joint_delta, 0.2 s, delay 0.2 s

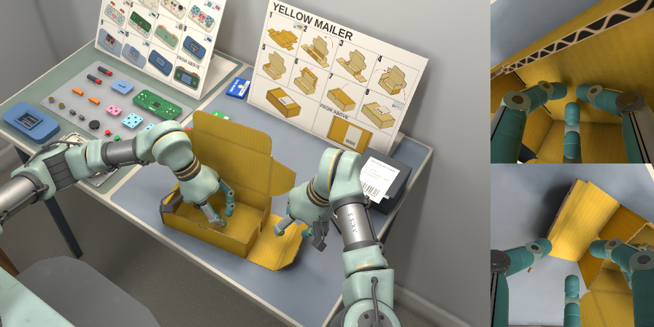R joints 84 36 -76 81 -116 107 90, 563 -172 84, -5 31 -95, -16 94 31, 46, tips 0 -34 148, 26 15 147, -26 15 146. L joints 60 21 -57 97 -142 103 132, 524 -8 22, 10 -46 -88, -16 87 -47, 14, tips 0 14 146, 13 -7 147, -14 -8 147. Torso joints 292. Base. Camera 24 -425 1015, 52 36 -78, 57 -82 0

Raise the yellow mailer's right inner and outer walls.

R481521531469551493450497t500505498i500500500m499500500 L492499497495498495499515t500522506i500500500m500500501 B500500500
